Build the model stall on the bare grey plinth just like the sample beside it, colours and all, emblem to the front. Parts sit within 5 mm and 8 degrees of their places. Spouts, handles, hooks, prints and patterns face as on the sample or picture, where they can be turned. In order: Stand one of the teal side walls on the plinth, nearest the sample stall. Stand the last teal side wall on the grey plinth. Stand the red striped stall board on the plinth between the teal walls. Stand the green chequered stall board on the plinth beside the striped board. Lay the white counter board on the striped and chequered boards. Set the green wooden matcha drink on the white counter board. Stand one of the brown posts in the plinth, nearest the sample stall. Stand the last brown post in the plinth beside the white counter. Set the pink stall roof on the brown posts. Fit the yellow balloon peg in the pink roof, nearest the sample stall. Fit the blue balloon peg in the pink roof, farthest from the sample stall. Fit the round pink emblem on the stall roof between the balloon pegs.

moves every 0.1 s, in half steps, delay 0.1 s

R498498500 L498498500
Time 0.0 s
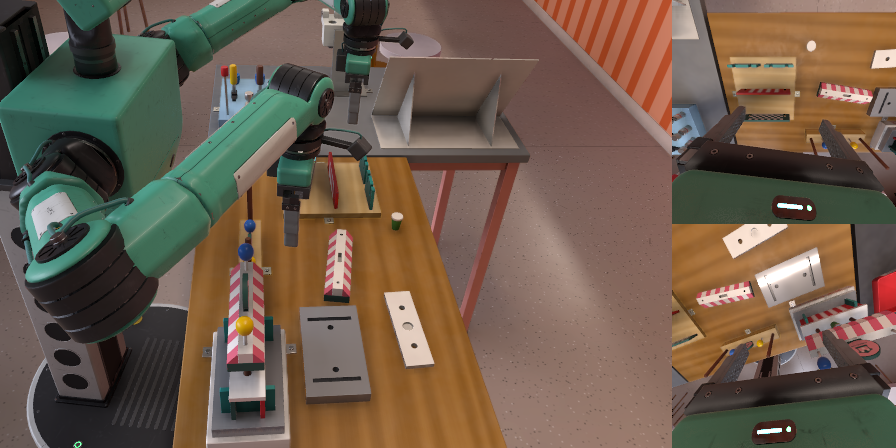C539 R494652434501600500493501400110e446611357 L520657535500600501491501400110e485616620

R498492500 L498492500
R498480500e502482502 L498480500e502484498
R498462500e502466502 L498462500e502466498
R496450502e504456501 L496448501e502456498
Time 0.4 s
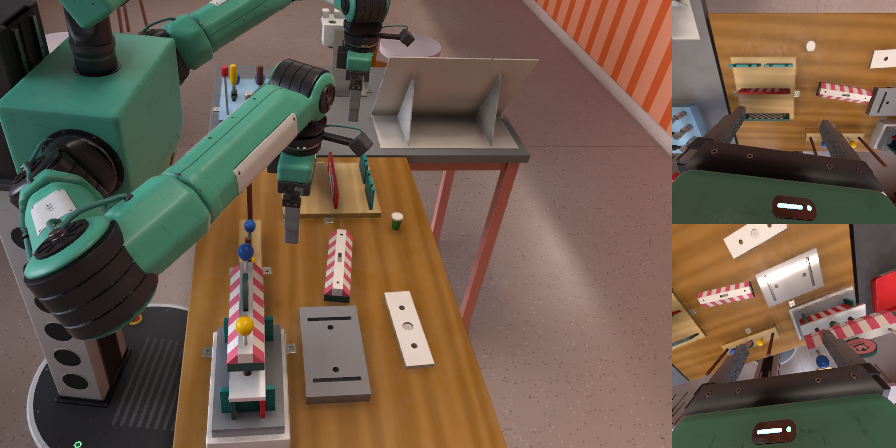C539 R495649434500600500493500400110e446610357 L520654535500600501492501400110e485615620

R496448502e504456501 L496448502e502456498
R498454500e504456501 L498454502e502458498
R498462500e502460500 L498462500e502460500
R498474500e502468500 L498474500e504468499
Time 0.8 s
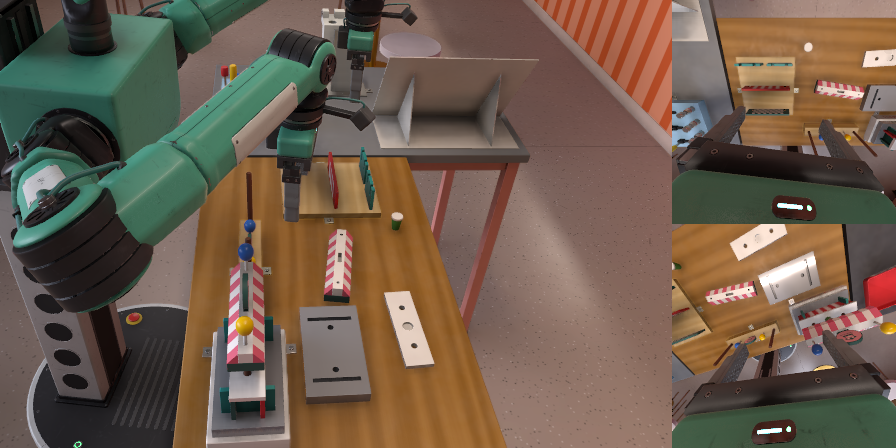C539 R494639434500600500493500400110e446600357 L520644535500600501492501400110e485605620

hold
hold
hold
hold
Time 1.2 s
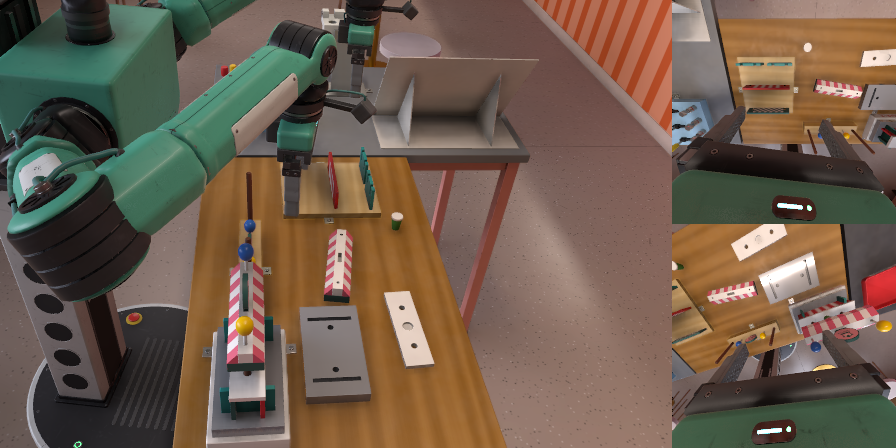C539 R494637434500600501493501400110e446596357 L520642535499600501492501400110e486601621

hold
B499497500
B495489500
B490476500
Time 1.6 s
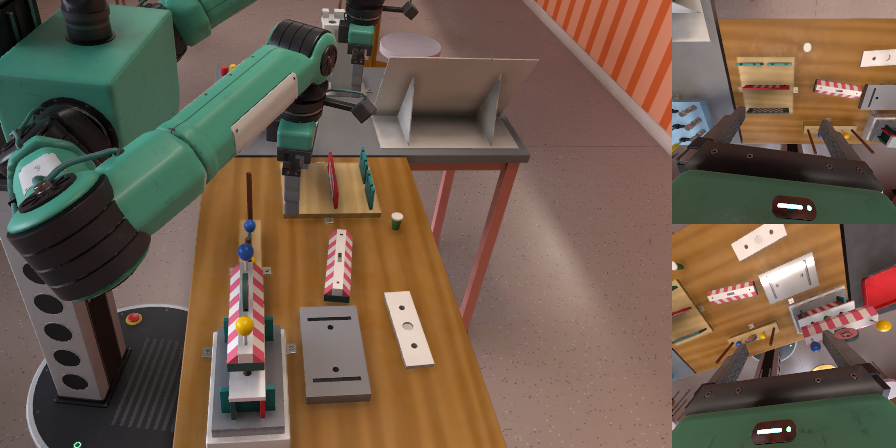C539 R494637434500600500493500400110e446596357 L520642535499600500492500400110e485601620

B484464500
B480453500
B477446500
B476443500
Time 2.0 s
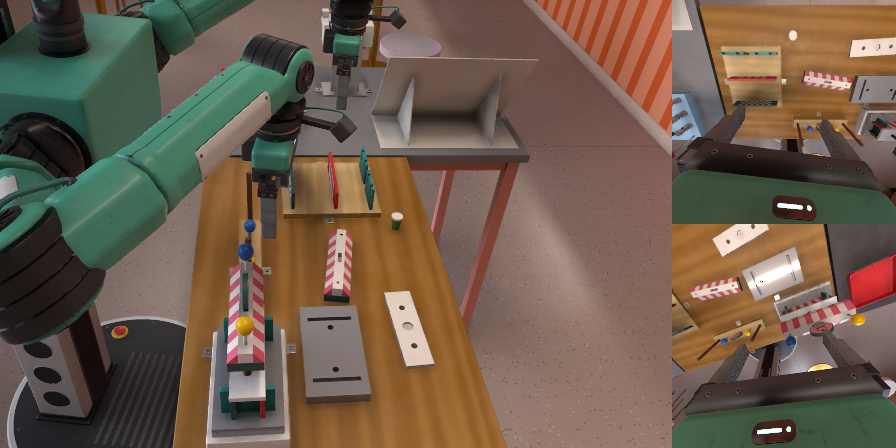C539 R486637418500600500493500400110e438596343 L511642519500600500491500400110e478601607

L500500500 B476445500
B478449500
B482457500
B486467499
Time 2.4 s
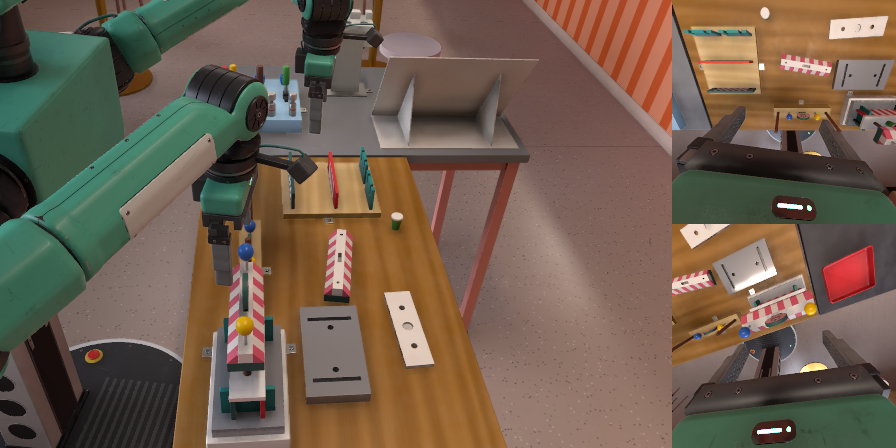C539 R474637396501600501493501400110e427596321 L500641496500600501492501400110e467601584

B491479499
hold
hold
hold
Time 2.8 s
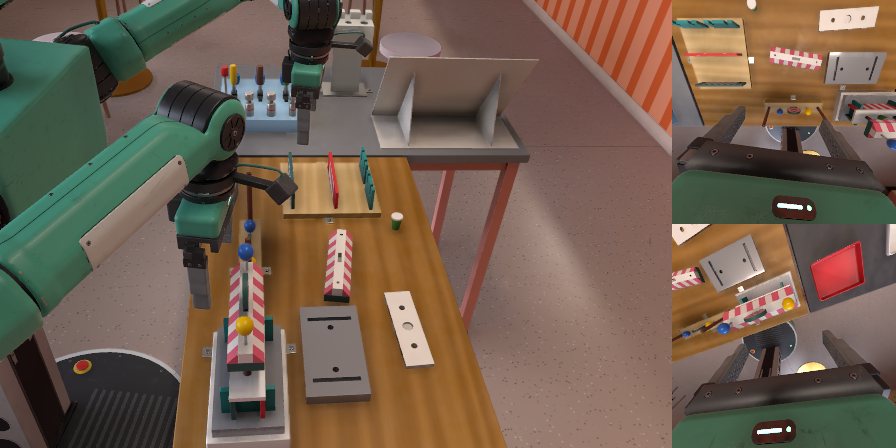C539 R470637388501600501493501400110e423596312 L496641489500600501491501400110e462601575

hold
hold
hold
hold
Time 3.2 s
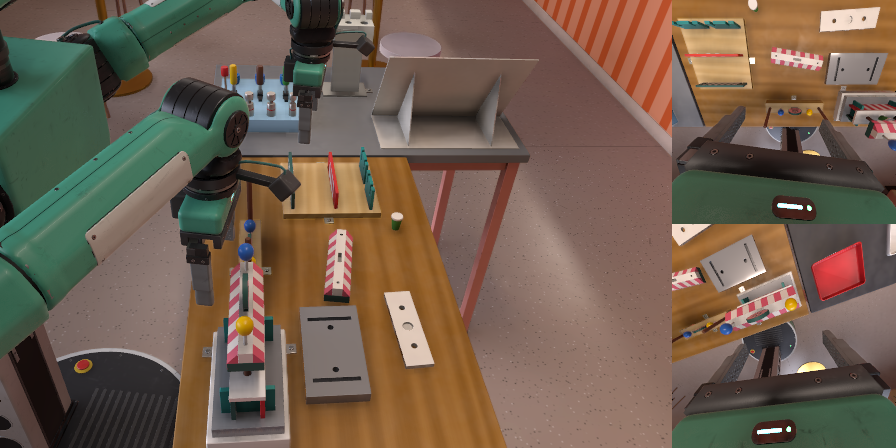C539 R471637389500600501493501400110e422596312 L496642490500600501491501400110e462601575

hold
R494498499 L501500504500502500500
R485498492 L501504506500504500494
R467498480 L506510515500510500500
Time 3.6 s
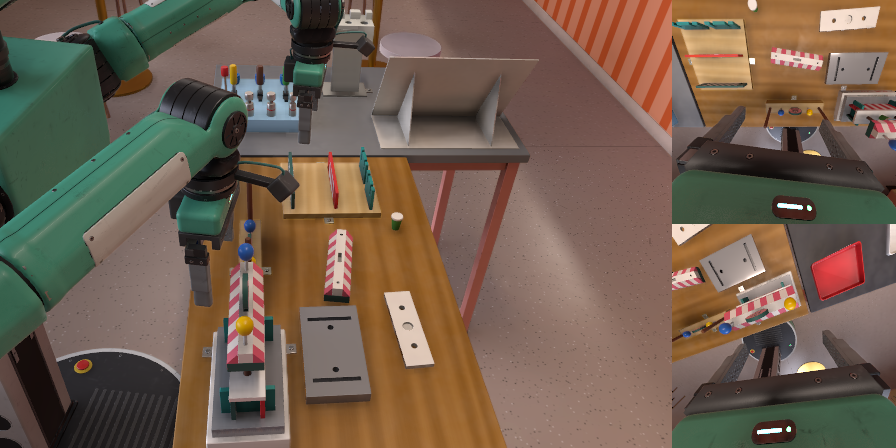C539 R470637388500600500493500400110e422596311 L497642490500600501490501400108e462601575

R454498472 L513516525500518500492
R447496466 L523524535500526500500
R450496468 L530530543500532500492
R463498479 L532536548500536500500
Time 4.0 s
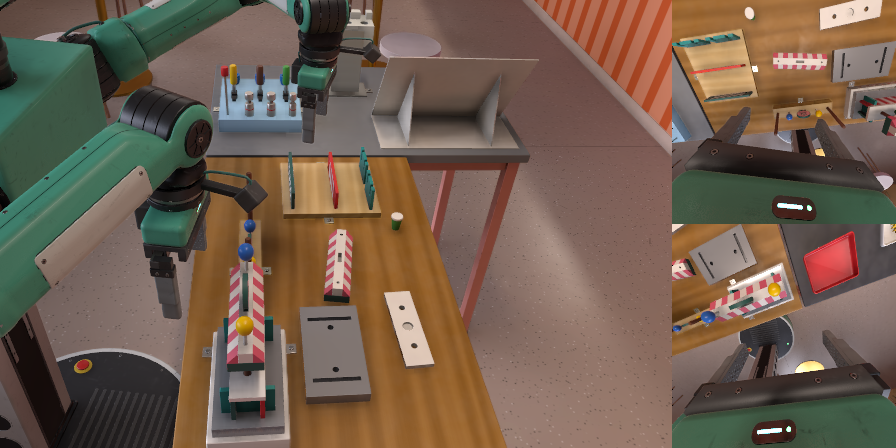C539 R461637382501600501493501400110e415600306 L501646495499600501476500403088e461605578

R480498488 L533536550500538498491
L535536550500538498500
R496498501 L535536550500538500492e490524519
L533536550500538500500e490522517
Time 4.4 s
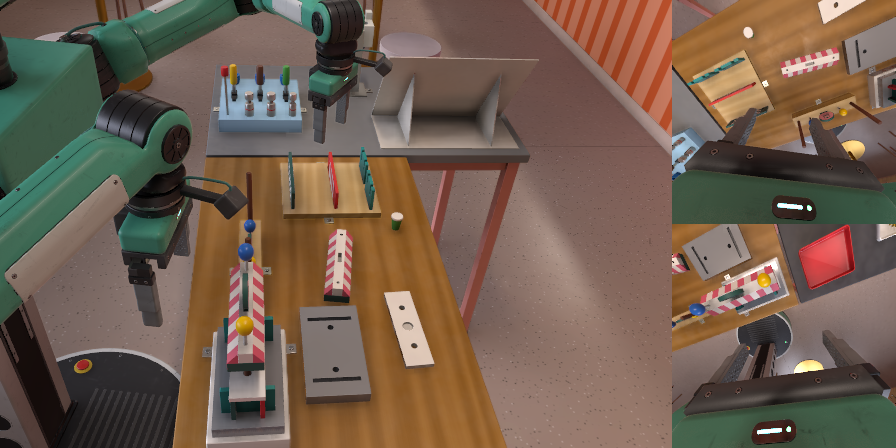C539 R458636380501600501493501400110e410603304 L508654506500600500450500413071e459612583

L533536550500538498491e490524517
L533536550500538498500
L532536548500538500492
L532538548502538500500
